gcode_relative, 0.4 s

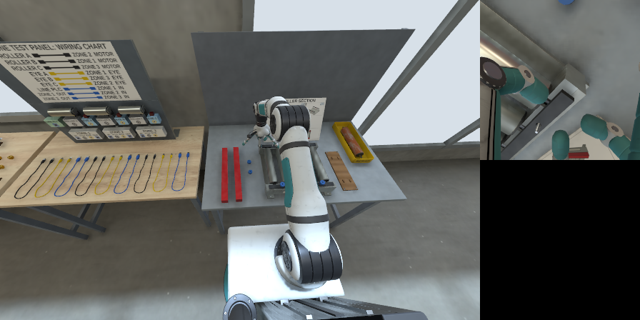R 717 3 124, -8 -11 -99, 96 -28 -4, 44, tips 0 -31 132, 110 -36 132, 17 23 133, -17 24 133, -112 -36 130. Base. Camera 18 183 886, 60 -3 -80, -6 -100 0

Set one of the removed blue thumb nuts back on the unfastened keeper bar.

G91 G1 X-29.7 Y35.8 Z3.6 A4.9 B-0.6 C41.0 S43.4
M100 (index) 1.0 0.2 -1.2
M100 (little) -0.3 0.0 -1.0
